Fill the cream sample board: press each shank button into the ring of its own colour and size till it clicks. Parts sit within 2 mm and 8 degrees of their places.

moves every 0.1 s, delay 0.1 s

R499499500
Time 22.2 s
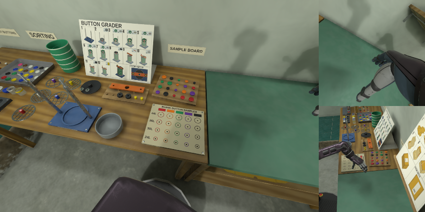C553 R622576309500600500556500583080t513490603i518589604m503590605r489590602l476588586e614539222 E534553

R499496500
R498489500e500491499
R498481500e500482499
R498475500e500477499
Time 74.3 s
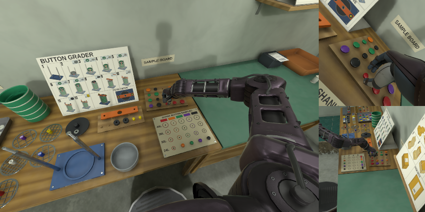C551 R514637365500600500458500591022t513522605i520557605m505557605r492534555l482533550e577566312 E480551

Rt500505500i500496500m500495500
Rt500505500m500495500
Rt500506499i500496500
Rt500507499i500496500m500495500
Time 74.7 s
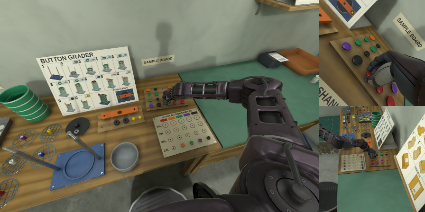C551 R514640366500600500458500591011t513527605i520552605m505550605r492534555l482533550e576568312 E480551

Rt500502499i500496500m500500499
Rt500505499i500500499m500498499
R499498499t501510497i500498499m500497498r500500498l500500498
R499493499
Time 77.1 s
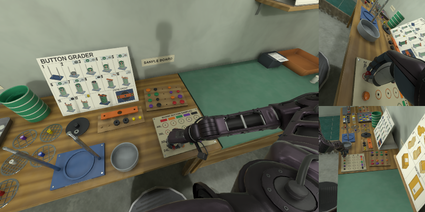C551 R519637301500600500403500524008t513529605i520552605m505549605r492535549l482534545e600563291 E480551

hold
R500500501
R500501501
R500502501
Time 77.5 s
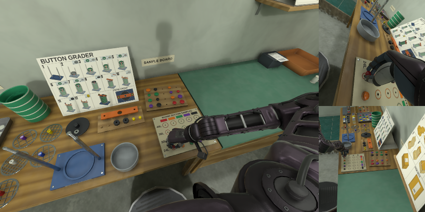C551 R519637301500600500403500524008t513529605i520551605m505549605r492535549l482534545e600562292 E480551

R500502500
R499503499
R499505499
R499506499
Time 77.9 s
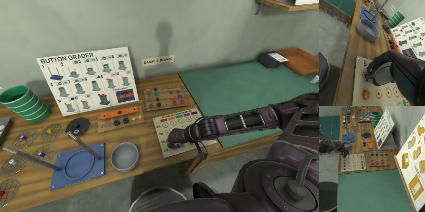C551 R519639301500600500403500524008t513529605i520551605m505549605r492535549l482534545e600563292 E480551

R499506500
hold
R499501500
hold
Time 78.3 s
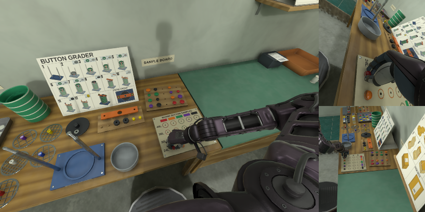C551 R519640301500600500403500524008t513529605i520551605m505549605r492535549l482534545e600564292 E480551

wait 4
R499501500
hold
hold
R499500500
Rt500507498i499497499
Rt500504499i499498500m500499500
Rt500499500i501500500m500499500
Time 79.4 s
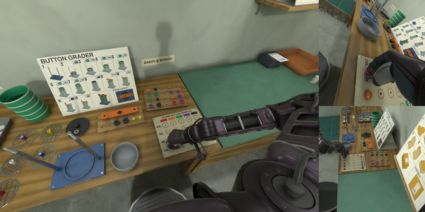C551 R519640302500600500403500524008t513529605i520551605m505549605r492535549l482534545e600564292 E480551

Rt500498500i500502500m500502500
R499500500t500496500i500504500m500504500
Rt500491500i500510500m500510500r500500501l500500501
Ri500507500m500509500r500498503l500499503
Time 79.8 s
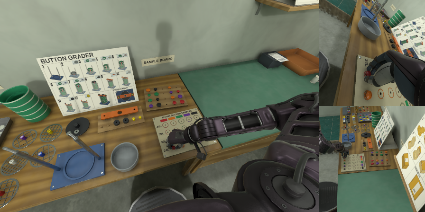C551 R519640302500600500403500524012t513527605i520553605m505550605r492535549l482534545e600564292 E480551

Rt500494500i500503500
Rt500498499r500499503l500500502
Rr500499502l500500501
Rr500500502l501500501
R499497499r500500503l501499502
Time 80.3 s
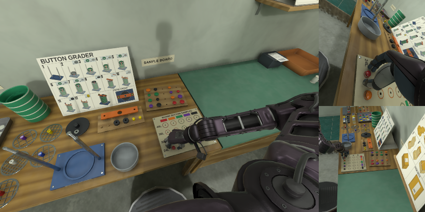C551 R519640302500600500403500524027t513519604i520559605m505559605r492533553l481534548e600564292 E480551

R499492499
R494490501
R486492503
R483498504e488502515
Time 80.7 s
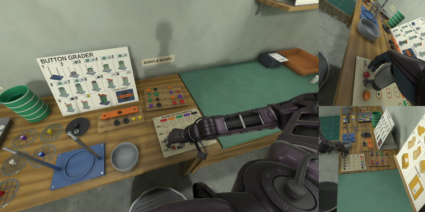C551 R518638302500600500403500524027t513519604i520559605m505559605r492533556l482533550e600563292 E480551

R486503502
R493508502
R498513502
R500514502t499501500
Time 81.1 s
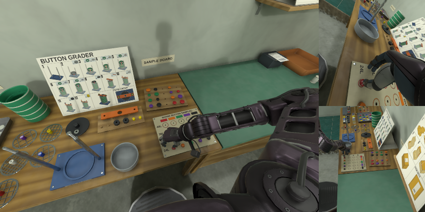C551 R513638303500600500403500524028t513518604i520559605m505559605r492534556l482533550e596564297 E480551

R501514502t499503501
R501507502
R501495501t500504501
R500490499t499504501
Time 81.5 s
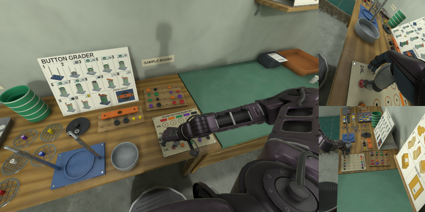C551 R513639304501600500403501524028t513518604i520559605m505559605r492534556l482533550e595564299 E480551

R499490498t499502500
Rt500499500
hold
hold
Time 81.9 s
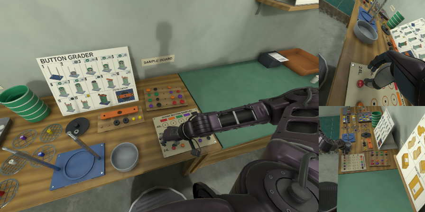C551 R514636303500600500403500524025t512521605i520559605m505559605r492534556l482533550e596563296 E480551

R497497511500504500500
R495495523500509500500
R492494537500514500500
R490495546500518500500
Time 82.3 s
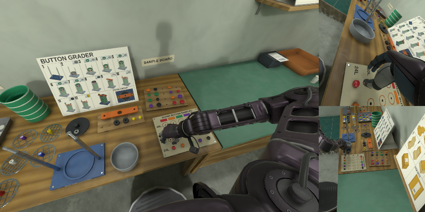C551 R513634308500600500405500531027t512519605i520559605m505559605r492533556l482533550e595563298 E480551

R489496553500520500500
R489498554501521499500e481501518
R489499554501521500500e479502518
R489499553501521500500e477503518
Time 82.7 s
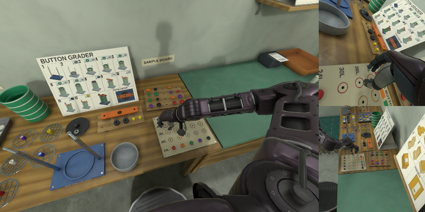C551 R509633329500600500417500555027t512519605i520559605m505559605r492534556l482533550e588563305 E480551

R489500554501521500500e476503518
R489500554501521500500
R489499554501521500500
R489500553500521500500
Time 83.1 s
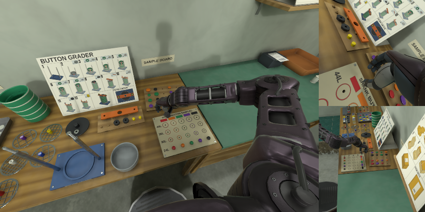C551 R505633350500600500435500576027t512519605i520559605m505559605r492534556l482533550e578565312 E480551

R489502553501521499500
R489504550501519499500
R492507538501515500500
R495508523501509500500
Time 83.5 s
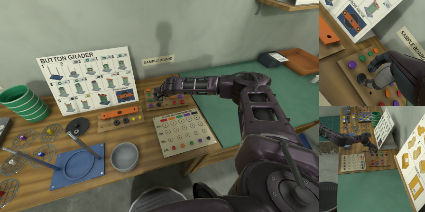C551 R501634370500600499458501591027t512519605i520559605m505559605r492534556l482533550e565568317 E480551

R499506509
Re496499502
R499500499
hold
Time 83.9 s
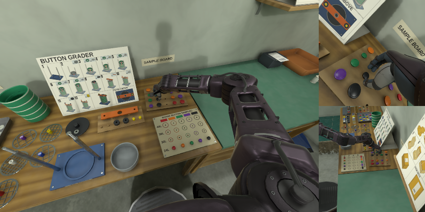C551 R501636374500600500463500593027t512519605i520559605m505559605r492534556l482533550e563569318 E480551

R499500499500501500500
hold
hold
hold
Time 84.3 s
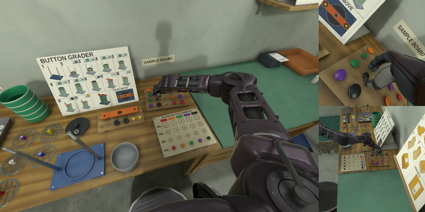C551 R500636374500600500463500593027t512519605i520559605m505559605r492534556l482533550e562568318 E480551

hold
hold
R500498498
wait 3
R500507499t500505500i500495500m500495500
R500513500
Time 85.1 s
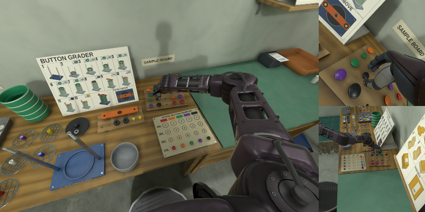C551 R500636374500600500463500593027t512520605i520559605m505559605r492534556l482533550e563568318 E480551

R500512500t500505500i500495500
Rt500505500i500495500m500495500
Rt500505500i500495500m500495500
Rt500505500i500495500m500495500
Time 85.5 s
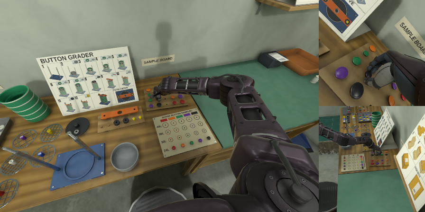C551 R501640374500600500463500593017t513524605i520553605m505554605r492534556l482533550e562570318 E480551

Rt500501500i499500500m500495500
Rt501506498i499498499m500499499r500500499
Rt501510497i499496498m500498498r500500498l500500498
R500498499r500500497
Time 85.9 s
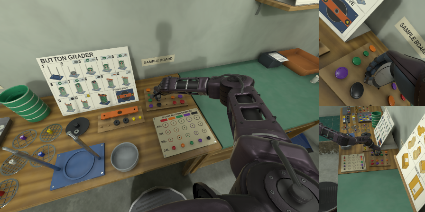C551 R501640374500600500463500593014t512524605i520552606m505550606r492534556l482533550e562570318 E480551

R499493499i500495499m500497499
R502487497500499500500i499495499m500496499r500500498l501500498
R507483492r500500498
R517484484500498500500
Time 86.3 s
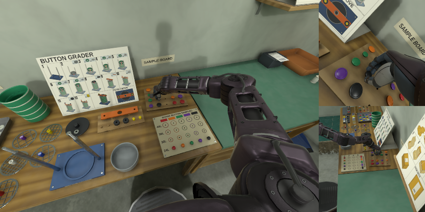C551 R501637374500600500463500593012t512526605i520551606m505551605r492533552l482533547e565568317 E480551

R528488474500497500500r500500498l500500498
R536493467500496500500e544490480
R538496464500496500500e543490477
R538499464500496500500r500501498l500501499
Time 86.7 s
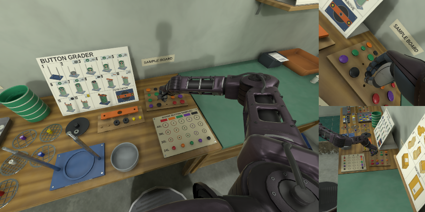C551 R510633366500600500460500591012t512526605i520551606m505551605r492533551l482533545e576566313 E480551

R539500464500496500500
R539500464500496500500
R539500465499496499500
R538500465499496499500r499501499l500501499
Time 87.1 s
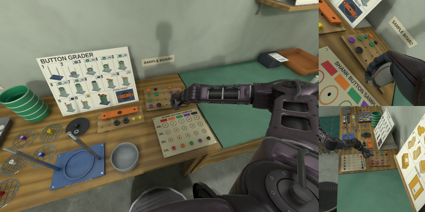C551 R527633350500600501454499589012t512526605i520551606m505551605r492534549l482534544e595562298 E480551

R539500465499496500500
R538499465500496500500
R538500465500496500500
R538503465500496500500
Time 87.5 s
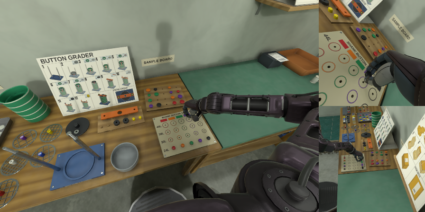C551 R542633337500600501450500586012t512526605i520551606m505551605r491535548l482535544e606558283 E480551

R539507465499496500500
R532510470
R522511479500498500500
R511509489
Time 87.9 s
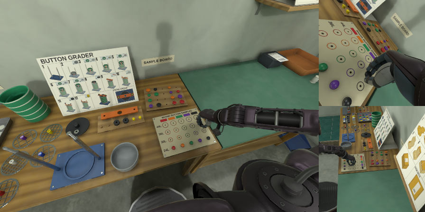C551 R555635326500600500446500584012t512526605i520551606m505551605r491535548l482535544e611554272 E480551

hold
hold
R499500500
hold
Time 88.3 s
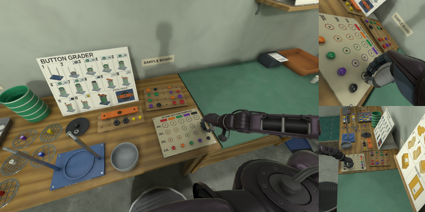C551 R559637323500600500445499584012t512526605i520551606m505551605r491535548l482535544e612553269 E480551

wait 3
R498500501
hold
hold
R499500500
hold
hold
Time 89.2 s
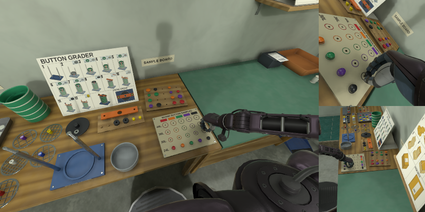C551 R558637323500600500445499584012t512526605i520551606m505551605r491535548l482535544e612553269 E480551

R499501500
R499503500
R498505500
R498505500
R499505500
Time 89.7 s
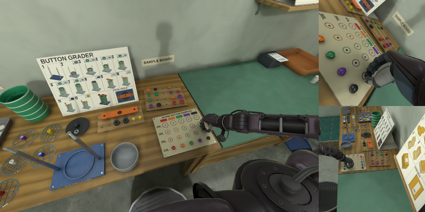C551 R558639323500600500445499584012t512526605i520551606m505551605r491535548l482535544e612553270 E480551

R500505500
hold
hold
hold
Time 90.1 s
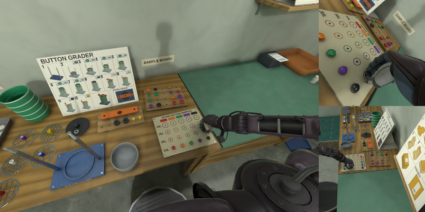C551 R558640323500600500445499584012t512526605i520551606m505551605r491535548l482535544e612554271 E480551

Rt500504499i500497499m500498499
Rt501500500i500499500m500499500
Rt500498500i500502500m500502500
Rt500496500i500505500m500505500
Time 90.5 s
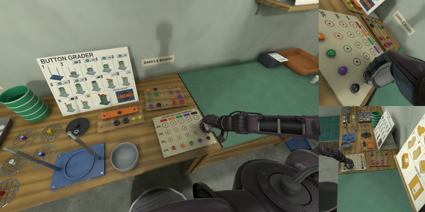C551 R558640323500600500445499584014t512524605i520551606m505551605r491535548l482535544e612554271 E480551

Rt500493500i500509500m500509500r500500502l500500501
Rt500495500r500500503l500498502
Rt500498500i500504500m500504500r500499503l501498503
Rr500498503l500499502
